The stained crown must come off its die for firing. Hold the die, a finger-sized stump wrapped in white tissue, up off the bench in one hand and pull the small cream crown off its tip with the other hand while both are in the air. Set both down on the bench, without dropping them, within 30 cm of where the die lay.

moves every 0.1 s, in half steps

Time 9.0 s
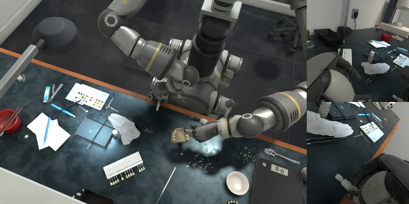C562 R512702358503600492401504514008t513530604i520550605m505551605r492533549l482533545e471632392 L534679325450561561577500564018t513482605i513439606m505463563r492466556l482467551e644647351

R492464499472458503500r500501498l500501498e466464515 L449502531
R486466499470456501500e459464526 L447504531
R480470496470454499500e452468542 L447504531
R474478496470454495500e443488569 L447506533
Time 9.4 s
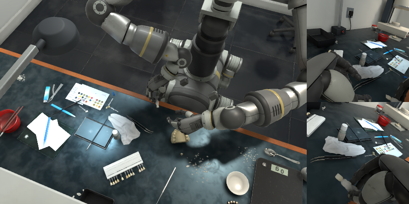C562 R509694356508596472402503479008t513530604i520550605m505551605r492534548l482534543e462624398 L522680333450561561577500564018t513482605i513439606m505463563r492466556l482467551e637649349

R469484491471454493500r499501499l500501500e439504597 L449508533
R465490489471454491500e441506613 L451510534
R463494488473456489500 L455512532500500498500
R465498491475460488500 L461514530
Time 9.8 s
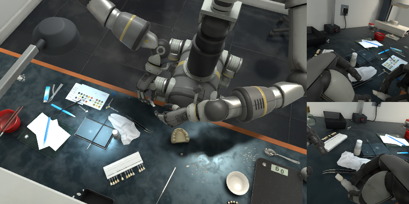C562 R502692354527587459415501448008t513530604i520550605m505551605r491535547l482535543e450623419 L512682340450562561577499564018t513482605i513439606m505463563r492466556l482467551e628651349

R473502491481468490500 L470514523
R480504494487480493500 L482512516
R488504497492490495500 L493508509
R496502500498496498500 L498504504
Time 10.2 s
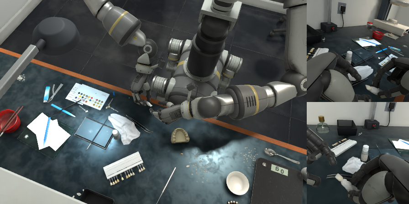C562 R499692352536582456423500437008t513530604i520550605m505551605r491535547l482535543e446620430 L509685343450562561577499564018t513482605i513439606m505463563r492466556l482467551e625653350

hold
hold
L500502500t500498500i500501500
L492508501500504502500t500494500i500505500
L486514505502506504500t500493500i500506500
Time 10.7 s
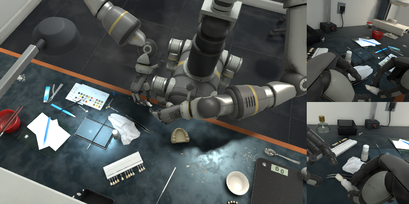C562 R499692352537582456423500436008t513530604i520550605m505551605r491535547l482535543e446620430 L508685343450561561578500563015t513480605i513440606m505463563r492466556l482467551e624654350

L483516508501506506500t500494500i500506500
L485514509502506504500t500494500i500506500
L489510507t500494500i500506500
L493508505t499494500i500507500
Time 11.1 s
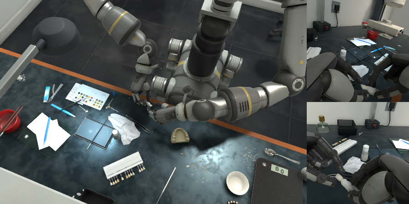C562 R499692352537582456423500436008t513530604i520550605m505551605r491535547l482535543e446620430 L505688345451559564580501560004t513472605i513448606m505463563r492466556l482467551e620656352

Lt500494500i501507500
Lt500494499i501507499
Rt503515495r500501500 Lt501496498i501505498m500500499r500500499l500500499
Lm500500498r500500498l500500498
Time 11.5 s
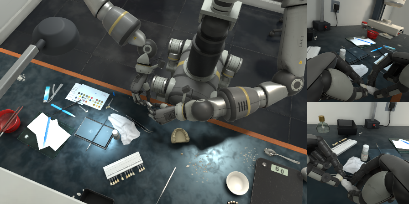C562 R499692352537582456423500436008t513530604i520549605m505551605r491535547l482535543e446620430 L504689345451559564580501560000t513469605i513452606m505463563r492466556l482467550e620656352

hold
Lt500496499m500500498r500500498l501500498
hold
hold
hold
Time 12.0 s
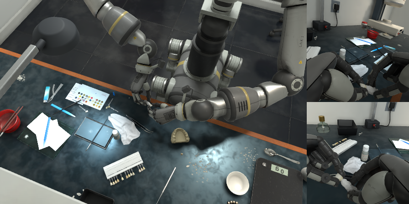C562 R499692352537582456423500436008t514529604i520549605m505550605r491536547l482535543e446620430 L504689345451559564580501560000t513469605i514451606m505463560r492466553l482467548e620656352

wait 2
L500498498
R498502502 L502496496
L507492493
R498504504 L509490491
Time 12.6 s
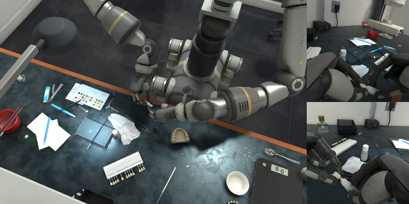C562 R499693353537582456423500436008t514529605i520549605m505550605r491536547l482535543e446620430 L505688345451559564580501560000t513469605i514452606m505463560r492466553l483467548e620656352

R498504504 L509490489
R496504504 L507490489
hold
hold
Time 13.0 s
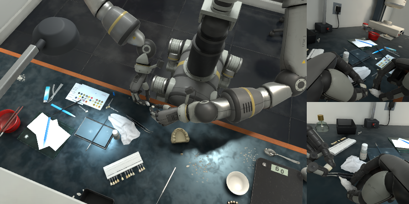C562 R498693353537582456423500436008t514529605i520549605m505550605r491536547l482535543e446620431 L506686342451559564580501560000t513469605i514452606m505463560r492466553l483467548e621655351

Rt501516494
hold
L502500500498500500500
R494498501506496505500 L510496497490500495500
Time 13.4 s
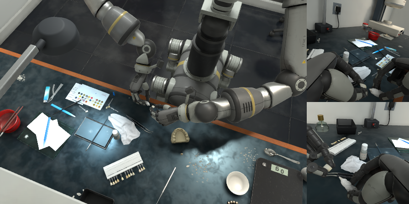C562 R498693353536582457423500436008t514529604i520549605m505550605r491536547l482535543e446620431 L507686342452561563580502560000t513469605i514452606m505463560r492466553l483467548e621655351

R486498505511490509500 L519494494481500486500
R481500506517486516500 L526502496474502479500
R477504506520484520500e495472487 L532512503468502475500
R478508504520484520500 L533520509464502473500
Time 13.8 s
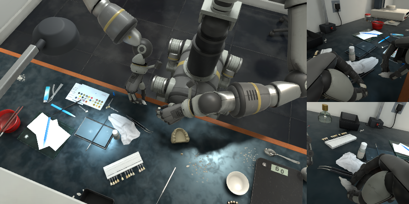C562 R494694355531590469429500429008t514529604i520549605m505550605r491536547l482535543e445616430 L512687342461577551581502559000t513469605i514452606m505463560r492466553l482467548e626650347

R480512502520484520500 L529524509464502473500
R484518502520484522500 L523530510464502473500
R488520501520482524500 L521534510464502473500
R494522499518482524500 L517536510464502475500
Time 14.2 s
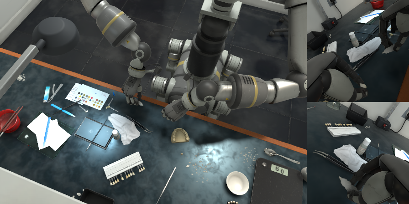C562 R490698356518597487439500421008t514529604i520549605m505550605r491536547l482535543e446613425 L519694343480594528582501558000t513469605i514452606m505463560r492466553l482467548e626650348

R496524500516484524500 L511538509464502475500e480506504
R498528500516486524500 L507538509464502475500
R500526498514486519500e513516473 L505538507468502477500t501496499m500500499r500500499
R500520500509490513500 L504532504481500486500
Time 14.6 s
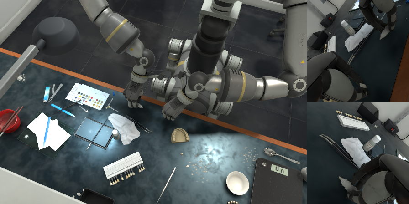C562 R489704356501600500449501414008t514529604i520549605m505550605r491536547l482535543e448615418 L522704344499600501583500556000t513469605i514452606m505463560r492466553l483467548e621652349

R500514500 L500520502
R502512500 L500516500
R500512500 L500516500
R500510500 L500512500
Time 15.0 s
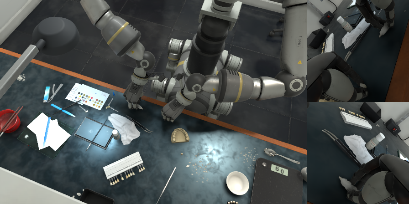C562 R489707356500600501450501414008t514529604i520549605m505550605r491536547l482535543e449617417 L521707344500600500582500557000t513469605i514452606m505463559r492466552l483467548e620654350

R500508500 L500506500
L502504500
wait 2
Rt500508498i499496499m500496499 Lt501498500i500502500
R500498500t501500500i500499500m500499500 L500502500t500501500i500501500
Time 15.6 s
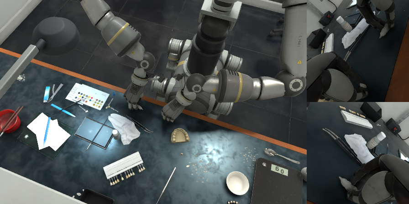C562 R489707356500600501450501414008t514529605i520550605m505550605r491536547l482535543e449617417 L521707344499600500583501557000t513469605i514452606m505463559r492466552l483467548e620654351

Rt500499500i500501500m500501500 Li500499500
R500498500 L500500500
R500492500t500500499i500501500m500501500 L502494500t500501500i500498500
R500484500t500499500i500502500m500501500 L502484500t500501500i500498500
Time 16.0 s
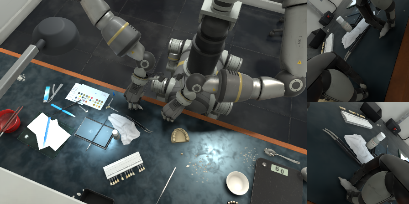C562 R489707356500600501450501414011t514527605i520551605m505551605r491536547l482535543e449617417 L521707344500600500582500557001t513471605i513451606m505463559r492466552l483467548e620654350

R500470502t500495500i500505500m500505500 L502470500t500505500i499495500
R499458506t499492500i500508500m500508500r500499504l500500502 L504458504t500508500i499492500m500500502r500500502l500500501
R497440516t499491500i500509500m500510500r500499503l500498504e485464527 L511440511t500510500i499490500e510476483
R495426528m500506500r500498506l500499503e480456540 L520424520
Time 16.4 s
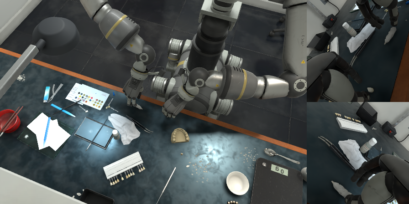C562 R488697358500600501450500414025t513520605i520558605m506559605r491535550l482535545e447612421 L523698345499600500582501557012t513478605i513443606m505463560r492466554l482467548e621651348

R496424544m500503500r500499504l501498504e479460556 L531424531m500500502r500500502l500500501
R495432556r500499504l501499503e480468568 L541432538l500500501
R495444558e483476571 L542444540l500500501
R495456554r500500502e487482569 L539454536
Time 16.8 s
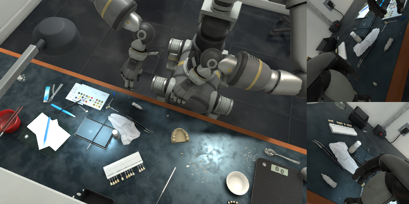C562 R487683367500600500450500414031t513517605i520561605m506561605r491534554l482533549e443605435 L530684352499600500582501557018t513482605i512439606m506463562r492466555l482467549e627647345

R496470542l500500501e493490556 L530470527
R497482528e497494536 L520482518
R499492514 L511494509
L502498502
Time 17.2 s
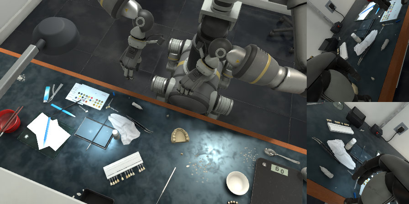C562 R487678376500600500450500414032t513517605i520561605m506561605r491534556l482533550e442603443 L536678357499600500582501557018t513482605i512439606m506463562r492466556l482467550e631646345

hold
hold
hold
hold
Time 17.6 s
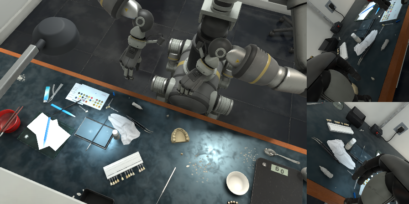C562 R487677376500600501450500414032t513517605i520561605m506561605r491534556l482533550e442603443 L536678357500600500582500557018t513482605i512439606m506463562r492466556l482467550e630646345

hold
hold
hold
hold
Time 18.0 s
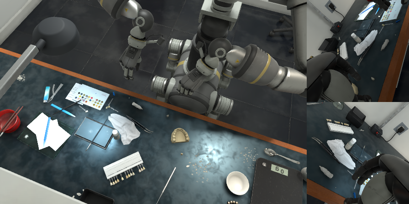C562 R487677376500600501450501414032t513517605i520561605m506561605r491534556l482533550e442603443 L536678357500600500582500557018t513482605i512439606m506463562r492466556l482467550e630646345

done
